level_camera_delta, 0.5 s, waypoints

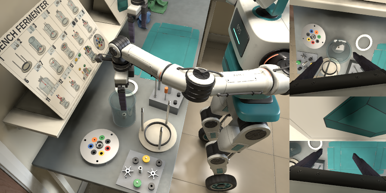R -31 741 1031, 0 100 0, 41 0 91, 128. L -82 785 650, 1 100 0, 1 0 100, 128. Base. Camera 973, 0 77 63, 100 0 0

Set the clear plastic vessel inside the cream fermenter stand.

R500500500500500500500 L487514507500500501500 B500500500
